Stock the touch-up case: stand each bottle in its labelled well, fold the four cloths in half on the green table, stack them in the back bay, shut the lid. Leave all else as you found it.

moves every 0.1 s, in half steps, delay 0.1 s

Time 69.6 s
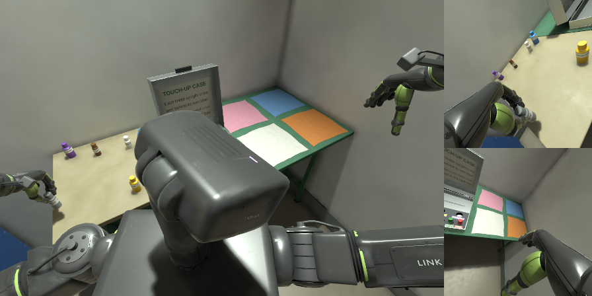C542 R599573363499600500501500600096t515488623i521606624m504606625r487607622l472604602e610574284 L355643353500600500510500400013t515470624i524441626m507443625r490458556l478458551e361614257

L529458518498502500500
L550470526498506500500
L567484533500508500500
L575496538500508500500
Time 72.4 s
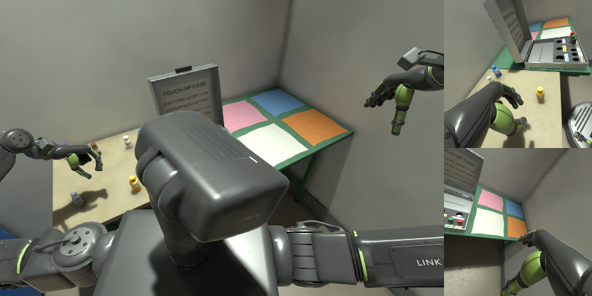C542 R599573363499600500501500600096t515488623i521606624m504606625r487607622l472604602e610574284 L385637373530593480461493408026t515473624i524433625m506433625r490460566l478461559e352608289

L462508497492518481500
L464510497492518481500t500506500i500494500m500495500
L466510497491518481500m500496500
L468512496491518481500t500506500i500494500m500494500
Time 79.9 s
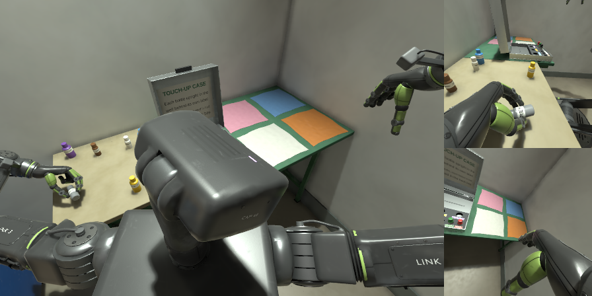C542 R598573363500600500501500600096t515488623i521606624m504606625r487607622l472604602e610574284 L360659368547576455431500427020t514472624i524437625m506436625r490457556l478458551e353614311

L506492502516494523500
L506492504518494525500
L506492504518494525500
L506492506518494525500
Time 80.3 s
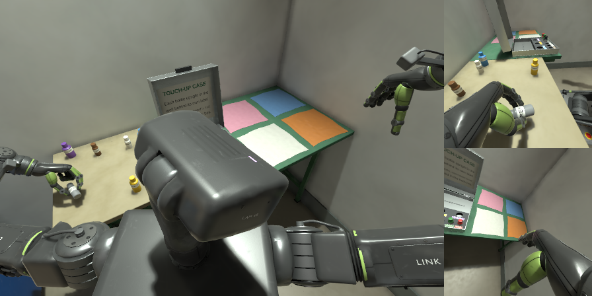C542 R598573363500600500501500600096t515488623i521606624m504606625r487607622l472604602e610574284 L360658369536587466434498425020t514472624i524437625m506436625r490457556l478458551e352610302

L506494506518494525500
Re500500500 L506494506518492523500e501496458
L506496506518492523500
L507496508518494525500
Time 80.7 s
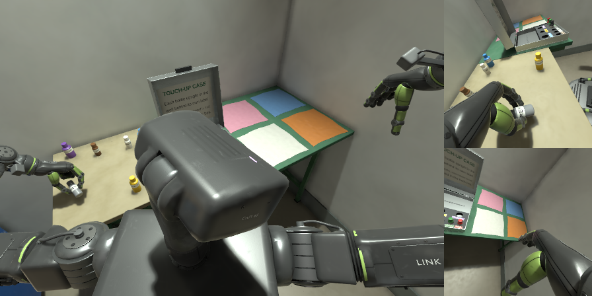C542 R598573363500600500501500600096t515488623i521606624m504606625r487607622l472604602e610574284 L361657371520596479438496421020t515472624i524437625m506436625r490457556l478458551e351608292

L509498507516494525500
L509498507518494525500
L509498507518494525500
L507498508518494525500
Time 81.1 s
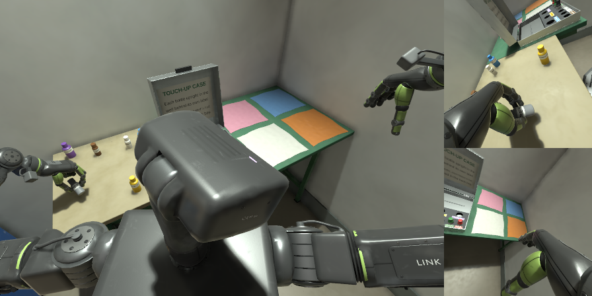C542 R598573363500600500501500600096t515488623i521606624m504606625r487607622l472604602e610574284 L362657373502600493443496418020t515472624i524437625m506436625r490457556l478458551e352607284

L507498508518494525500
L507500508518492525500
L509500507518492525500
L509500507516494525500
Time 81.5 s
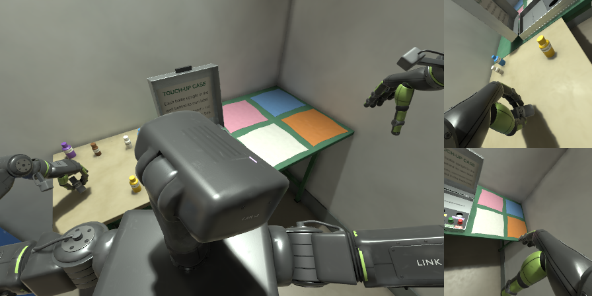C542 R598573363500600500501500600096t515488623i521606624m504606625r487607622l472604602e610574284 L363657374483598507448497415020t515472624i524437625m506436625r490457556l478458551e353605278

L507500510516494525500
L507500510518494525500
L507500508518494525500
L505500508518494527500
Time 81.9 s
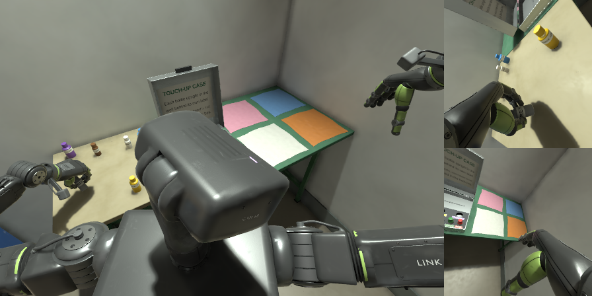C542 R599573363500600500501500600096t515488623i521606624m504606625r487607622l472604602e610574284 L364657377465592518452499412020t515472624i524437625m506436625r490457556l478458551e354604275

L505502508518494527500
L507504508518494525500
L507504508518494525500
L505502508516494525500
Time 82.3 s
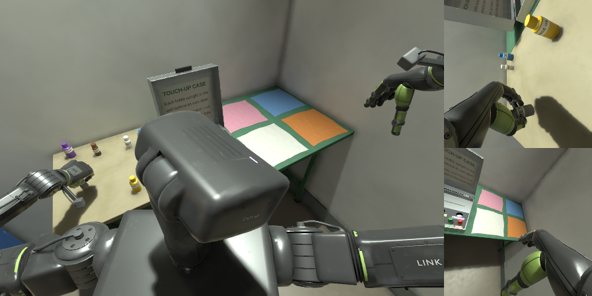C542 R599573363500600500501500600096t515488623i521606624m504606625r487607622l472604602e610574284 L365657378447580528456503410020t515472624i524437625m506436625r490457556l478458551e355604274

L502502506514494521500
L502504506511496515500
L503508508507498510500
L503514508t500489497i499504499
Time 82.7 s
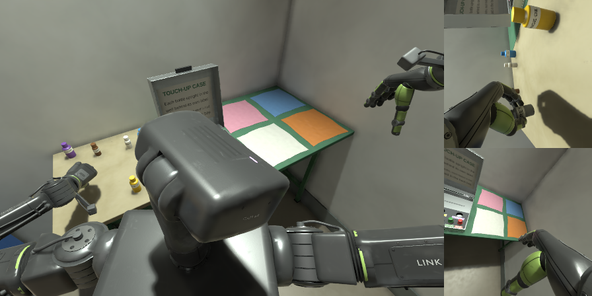C542 R599573363500600500501500600096t515488623i521606624m504606625r487607622l472604602e610574284 L365657379435568534459506409020t515472624i524437625m506436625r490457556l478458551e354606276

L500518506
L500518504
L500512502
hold
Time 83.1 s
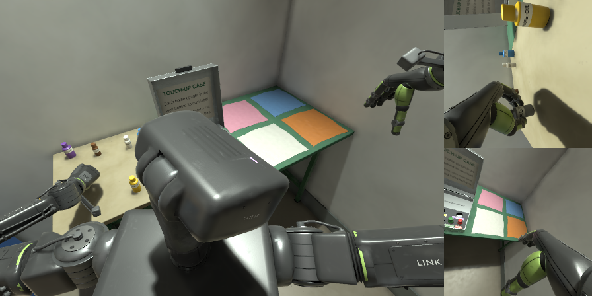C542 R599573363500600500501500600096t515488623i521606624m504606625r487607622l472604602e610574284 L366661380434566534459506409020t514472624i523437625m506436625r490457556l478458551e353607278

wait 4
L498500502
hold
hold
hold
L500504502
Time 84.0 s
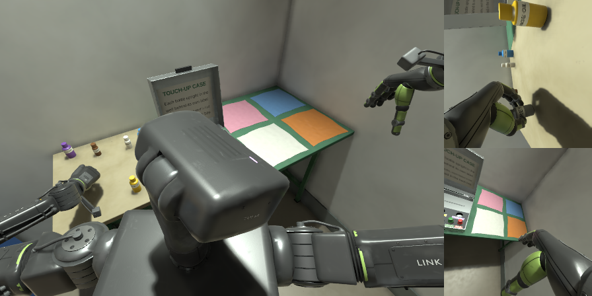C542 R599573363500600500501500600096t515488623i521606624m504606625r487607622l472604602e610574284 L365662380434566534459506409020t514472624i523437625m506436625r490457556l478458551e353607278

L500508502
L500510502
L500510502
L500510502
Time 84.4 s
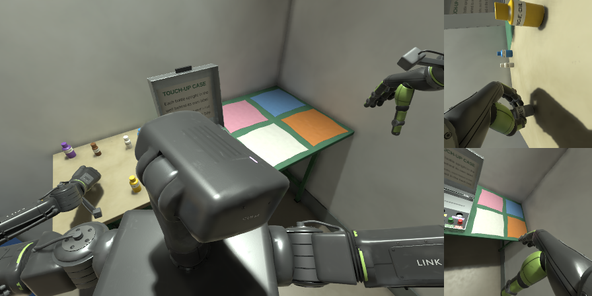C542 R599573363500600500501500600096t515488623i521606624m504606625r487607622l472604602e610574284 L365663380434567534459506409020t514472624i523437625m506436625r490457556l478458551e353607279

L500510502e498508500
hold
Lt501492498i500504499m500505498
Lt501497500i500501500m500502500
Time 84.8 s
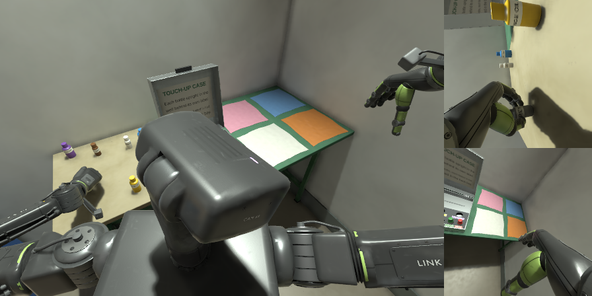C542 R599573363499600500501500600096t515488623i521606624m504606625r487607622l472604602e610574284 L366664380434566535459506409020t513471624i523437625m506435625r490457556l478458551e353608279

Lt501501500i500499500m500499500
Lt501503500i500496500m500497500
Lt501505500i500494500m500495500
L498502502t501515500i500485500m500485499r500502504l501502502
Lt501512500i500488500m500487500r500501504l501503503
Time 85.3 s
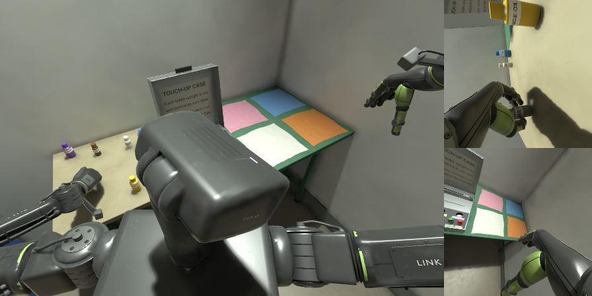C542 R599573363500600500501500600096t515488623i521606624m504606625r487607622l472604602e610574284 L365665380434567534459506409029t513475624i524432625m506431626r490457556l478458551e353608279

Lm500492500r500502507l500502506
Li500497500l500501504
Lt501501500r500500504
Lt501500500r500500502l501500502
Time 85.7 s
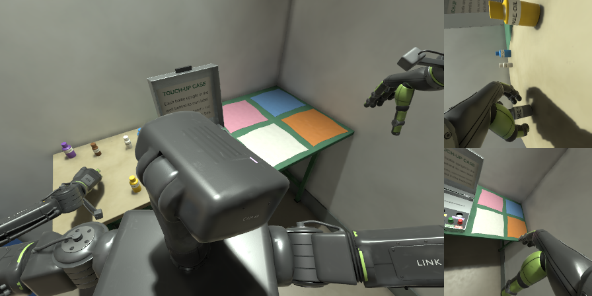C542 R599573363500600500501500600096t515488623i521606624m504606625r487607622l472604602e610574284 L365665380434567534459506409050t514486624i524421625m506420626r490460563l478461557e353608279

Lr500500502
hold
Lr500500502l500500502
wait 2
L498498502498498496500
L498496502495498490500
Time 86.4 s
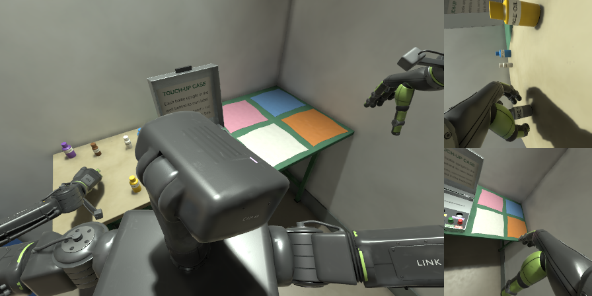C542 R599573363500600500501500600096t515488623i521606624m504606625r487607622l472604602e610574284 L365665380434567534459506409050t515486624i524421625m506421626r490459566l479461560e353608279

L496496502493496483500
L496494504492494479500
L496492504490494475500
L496492504490496473500
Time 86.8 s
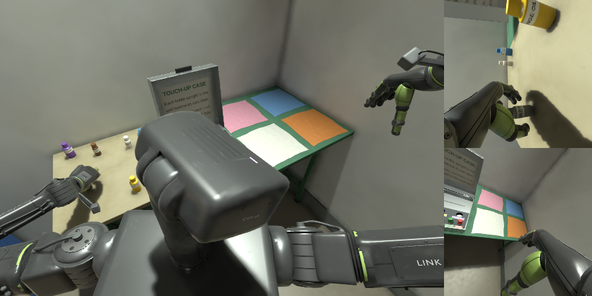C542 R599573363500600500501500600096t515488623i521606624m504606625r487607622l472604602e610574284 L365664381442577528463506407050t515486624i524421625m506421626r490459566l479461560e353607279

L496492504490494473500
L496492504490494473500
L496492506490494473500
L496492506490494473500
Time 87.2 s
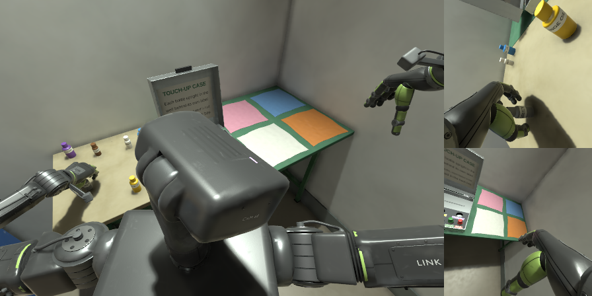C542 R599573363500600500501500600096t515488623i521606624m504606625r487607622l472604602e610574284 L365663381459589519469506405050t515486624i524421625m506421626r490459566l479461560e353606279

L496492504488494473500
L494492504488494473500
L496494504490494473500
L496494504490494473500
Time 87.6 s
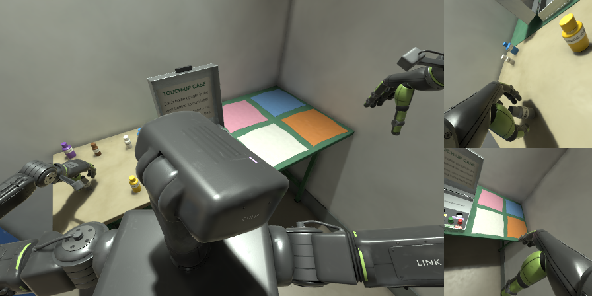C542 R599573363500600500501500600096t515488623i521606624m504606625r487607622l472604602e610574284 L364662381477597510475504403050t515486624i524421625m506421626r490459566l479461560e353606281

L496492504490494475500
L496492504490494477500
L498496504492496481500
L498496502495498486500
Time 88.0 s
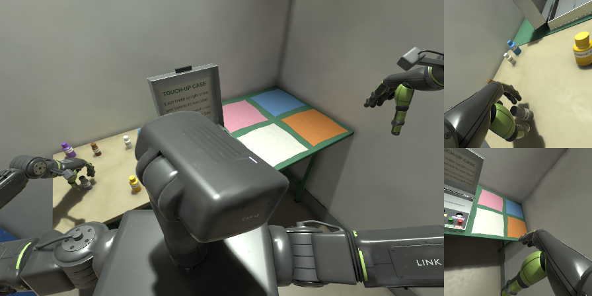C542 R599573363500600500501500600096t515488623i521606624m504606625r487607622l472604602e610574284 L364661382496600502479501402050t515486624i524421625m506421626r490459566l479461560e352607283

hold
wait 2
L500500502
hold
L500502502
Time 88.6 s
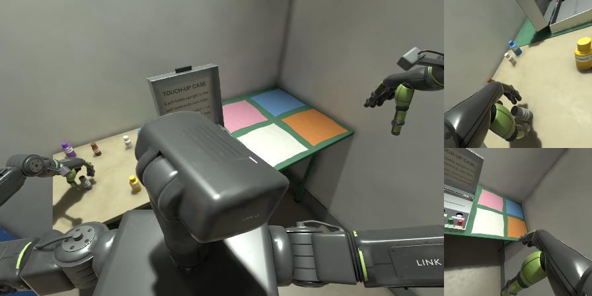C542 R599573363500600500501500600096t515488623i521606624m504606625r487607622l472604602e610574284 L364660382500600500480500402050t515486624i524421625m506421626r490459566l479461560e352607284

L500502500
hold
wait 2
L498504502t500497500i500501500m500502499r500500499
L498508504t500492499i500503500m500504499r500500498l500499498
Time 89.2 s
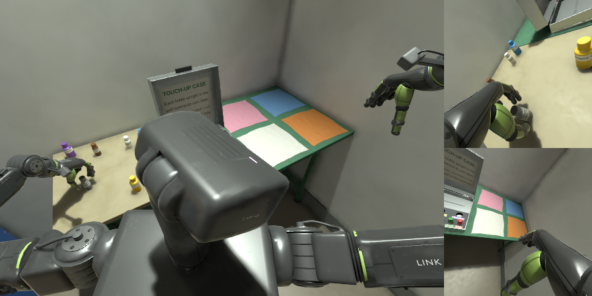C542 R599573363500600500501500600096t515488623i521606624m504606625r487607622l472604602e610574284 L364661382500600500480500402050t515486624i524421625m506421626r490459566l479461560e352607284

L498508504t500498500i500501500m500501500r500501500l500500499
L496506504t500494500i500503500m500503500r500500499l500500499
L498504502t500499500i500501500m500501500r500500501l500500501
Lt500493499i500504500m500503499r500500499l500500499
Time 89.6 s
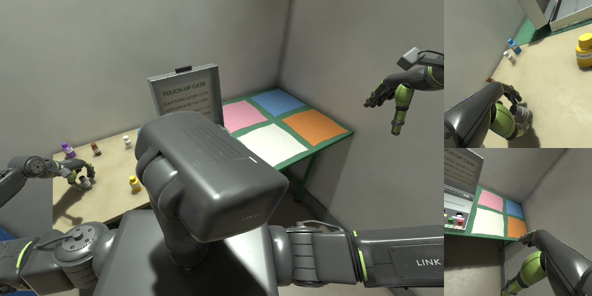C542 R599573363500600500501500600096t515488623i521606624m504606625r487607622l472604602e610574284 L363662382500600500480500402044t515481624i524422625m506423625r490460566l479461559e352607285

Lt500503500i500501500m500500501r500500501l500500501
Lt500497500i500504500m500504500
Lt500498501i500504500m500504501
Lm500505500
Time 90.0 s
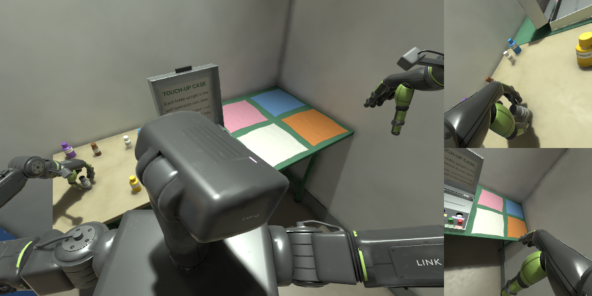C542 R599573363500600500501500600096t515488623i521606624m504606625r487607622l472604602e610574284 L363663382500600500480500402037t515478624i524426625m506426625r490460566l478461560e352607285

Lt500497500i500504500m500505500
Lt500496500i500504500m500505500
Lt500496500i500504500m500505500
Lt500496500i500504500m500505500
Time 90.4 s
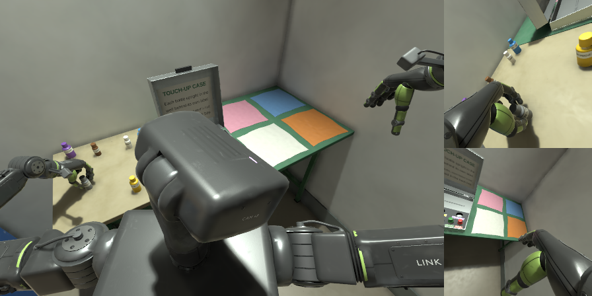C542 R599573363500600500501500600096t515488623i521606624m504606625r487607622l472604602e610574284 L363663382500600500480500402027t515474624i524431625m506433625r490460566l478461560e352607285

Lt500496500i500504500m500505500
Lt500496500i500504500m500505500
L500500502t500501500i500502500m500505500
Lt500495499m500502499r500500499
Lt501489497i499503499m500503498r500500497l501500498
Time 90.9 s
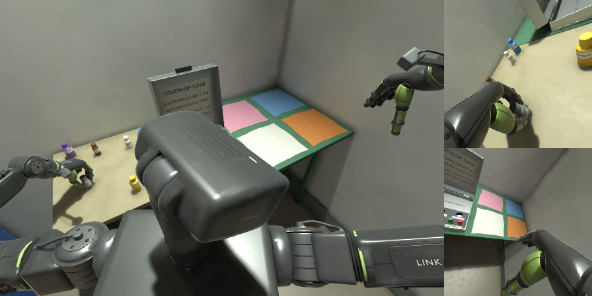C542 R599573363500600500501500600096t515488623i521606624m504606625r487607622l472604602e610574284 L363663382500600500480500402021t515472625i524435625m506438626r490460566l478461560e352607285

Lt501486496i499504498m500503497
Lt500490497i499504499m500504498r500500497l501499497
Lt500490498i499506499m499506498r500500497l501500497
hold
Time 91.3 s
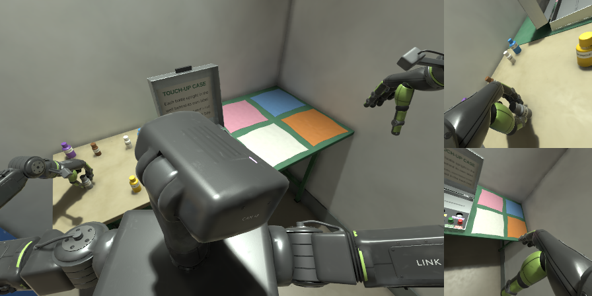C542 R599573363500600500501500600096t515488623i521606624m504606625r487607622l472604602e610574284 L363663382500600500480500402019t516470624i524435625m507437625r491460563l479461558e352607285

Lr499500497l500500498
Lt501489497r499500497l500500498
Ll500500498
Lt501488496r500499497l500499498
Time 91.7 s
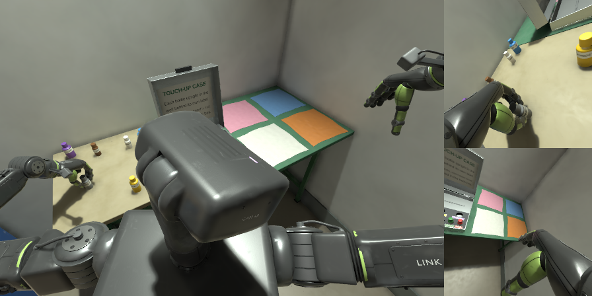C542 R599573363500600500501500600096t515488623i521606624m504606625r487607622l472604602e610574284 L363663382500600500480500402019t515470625i523435626m506438625r490460560l479461555e352607285

Li500506498l500499498
L500498502m500506498
L500486502t501488497r500499499l500499498
L500472502t501487497r500499499
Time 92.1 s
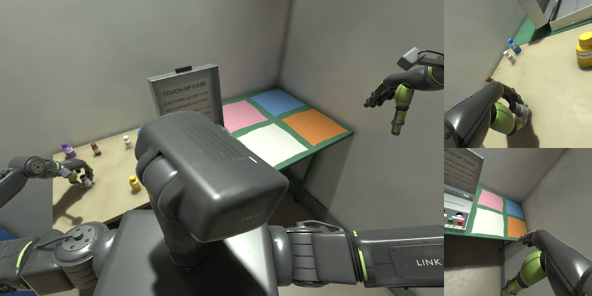C542 R599573363500600500501500600096t515488623i521606624m504606625r487607622l472604602e610574284 L363662382500600500480500402018t515470624i524435625m506438625r490459557l478460552e352607285

L500458500i499507498l500499499
L500448500r500499499
L500444500t501486496
L500444502m500507497
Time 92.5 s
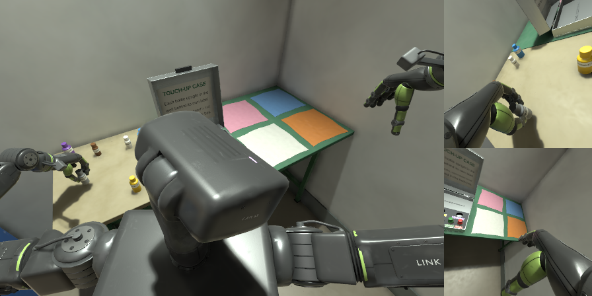C542 R599573363500600500501500600096t515488623i521606624m504606625r487607622l472604602e610574284 L363653382499600501480500402018t515470624i524436625m506438625r490458556l478459551e352607284

L506446502
L514448501
L530456504
L548466504500498500500
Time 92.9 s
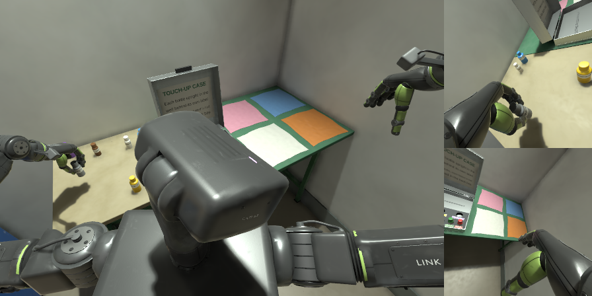C542 R598573363500600500501500600096t515488623i521606624m504606625r487607622l472604602e610574284 L365641382499600501480500402018t515470624i524436625m506438625r490458556l478458551e352607285

L567482505500496500500
L581494506
L587498505500498498500
L587500505500496498500
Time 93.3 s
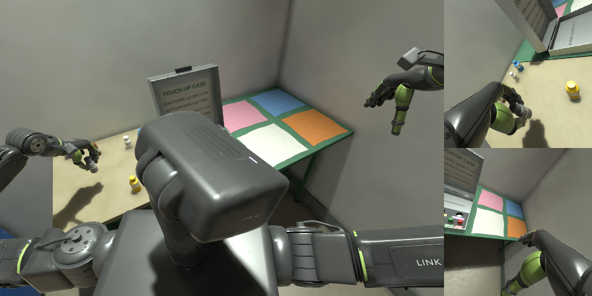C542 R599573363500600500501500600096t515488623i521606624m504606625r487607622l472604602e610574284 L381638383500600501482501402018t515470624i524436625m506438625r490458556l478458551e352607289

L587500505500496500500
L587498505
L587500505500498500500
L587500507500496500500e507504570
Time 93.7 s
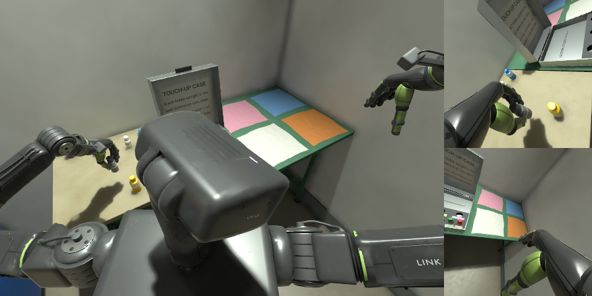C542 R599573363500600500501500600096t515488623i521606624m504606625r487607622l472604602e610574284 L400638384500600501484501401018t515470624i524436625m506438625r490458556l478458551e351608299

Re500500500 L587500505e510498575
L587498505500498498500
L585498506500496498500
L585498506
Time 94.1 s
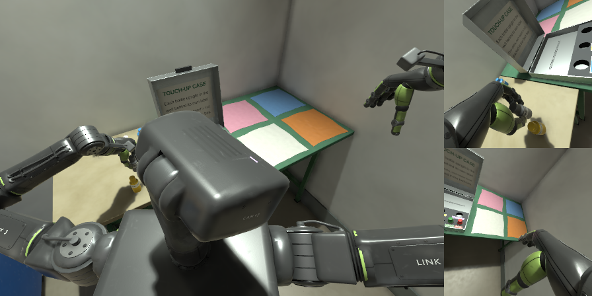C542 R599573363500600500501500600096t515488623i521606624m504606625r487607622l472604602e610574284 L419638384500600501487501401018t515470624i524436625m506438625r490458556l478458551e354608315

L587498505500498500500
L587498505500496500500
L587500503
L587500503500498500500e563486587
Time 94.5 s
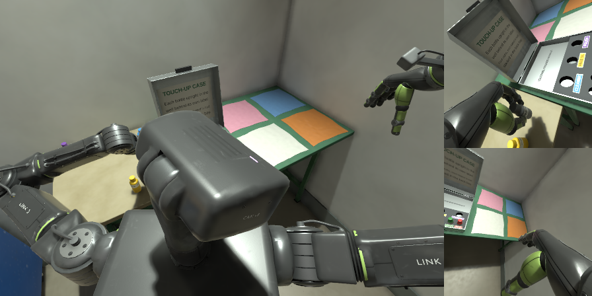C542 R599573364500600500501500600096t515488623i521606624m504606625r487607622l472604602e610573284 L439638385500600501489501401018t515470624i524436625m506438625r490458556l478458551e363608336

L587498503500496500500
L585498504
L585500504500498500500
L585498504502498500500
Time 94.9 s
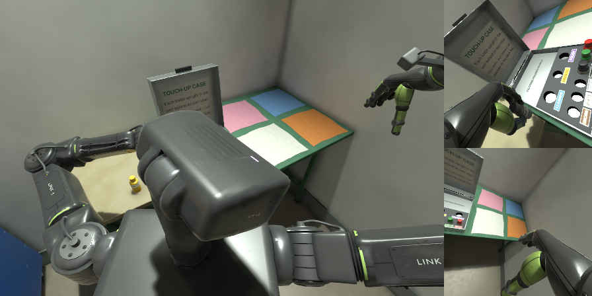C542 R599573364500600499501501600096t515488623i521606624m504606625r487607622l472604602e610573284 L458638386500600501491501400018t515470624i524436625m506438625r490458556l478458551e378605354

L585498504502496498500
L584498502e586482546
L584498502500498500500e585460536
L585498504500498500500e586464530
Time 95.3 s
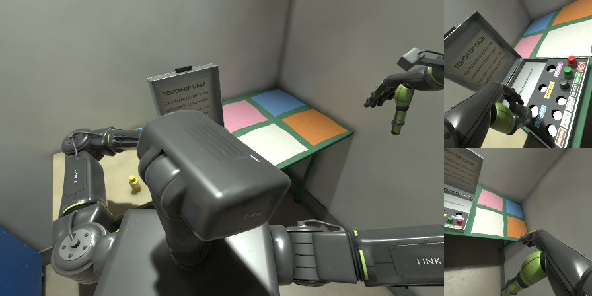C542 R599573364500600499501501600096t515488623i521606624m504606625r487607622l472604602e610573284 L477638387500600501494501400018t515470624i524436625m506438625r490458556l478458551e397602367

L580500502500498498500i498508498m500506498e586482524
L572502501502498498500e578492518
L554512502502498498500e559486510
L536524501e540482503
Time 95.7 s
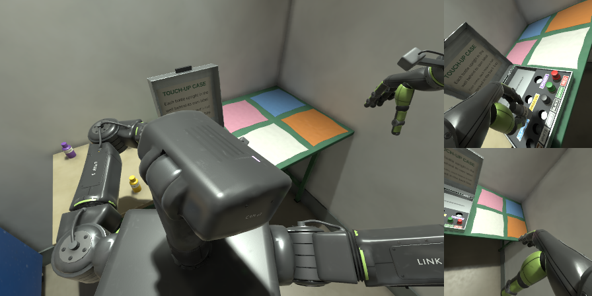C542 R599573364499600499501501600096t515488623i521606624m504606625r487607622l472604602e610573284 L495639388500600501496501400018t515470624i524435625m506438625r490458556l478458551e416597372

L518534501
L504538500
L498536498500500500500
L498528500
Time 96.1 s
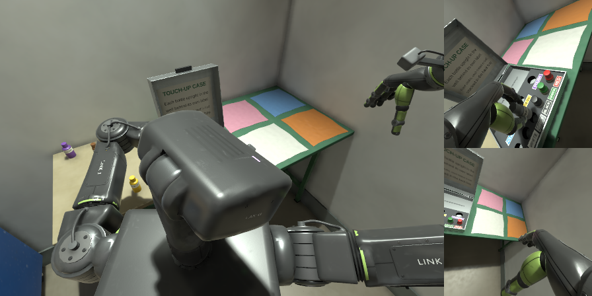C542 R599573364499600500501500600096t515488623i521606624m504606625r487607622l472604602e610573284 L498647388501600501496501400018t515470624i523435625m506438625r490458556l478458551e421597373

L500516500
hold
L498498498
hold
hold
